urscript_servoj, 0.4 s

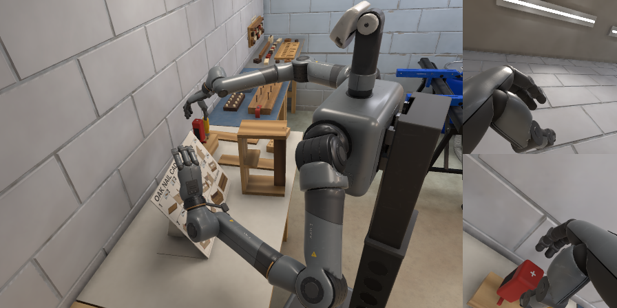R joints 77 43 -74 74 64 -49 38, 764 -87 249, 7 2 -100, 95 31 7, 67, tips 17 5 124, 27 89 125, 6 89 125, -16 89 121. L joints -27 41 0 121 15 48 25, 460 294 358, 86 -51 8, 12 3 -99, 41, tips 17 -18 123, 26 -76 125, 6 -76 124, -15 -77 121. Torso joints 758. Base. Camera -145 811 892, 52 -64 -57, -81 -58 -8
servoj([1.3517, 0.7426, -1.2952, 1.2901, 1.1144, -0.8585, 0.6700]) # right
rq_move(76) # right
set_thumb([0.017, 0.005, 0.124]) # right
set_index([0.027, 0.089, 0.125]) # right
set_middle([0.006, 0.089, 0.125]) # right
set_ring([-0.016, 0.089, 0.121]) # right
servoj([-0.4773, 0.7203, 0.0016, 2.1205, 0.2693, 0.8391, 0.4279]) # left
rq_move(145) # left
set_thumb([0.017, -0.018, 0.123]) # left
set_index([0.026, -0.076, 0.125]) # left
set_middle([0.006, -0.076, 0.124]) # left
set_ring([-0.015, -0.077, 0.121]) # left
set_torso([0.758])
set_base([0.000, 0.000, 0.0000])

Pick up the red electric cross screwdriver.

servoj([1.3354, 0.7336, -1.3007, 1.2839, 1.0909, -0.8408, 0.6818]) # right
set_index([0.028, 0.089, 0.125]) # right
set_ring([-0.017, 0.089, 0.121]) # right
servoj([-0.4768, 0.7207, 0.0014, 2.1196, 0.2694, 0.8401, 0.4282]) # left
rq_move(144) # left
set_thumb([0.017, -0.017, 0.123]) # left
set_index([0.026, -0.075, 0.125]) # left
set_base([0.000, 0.000, -0.0003])
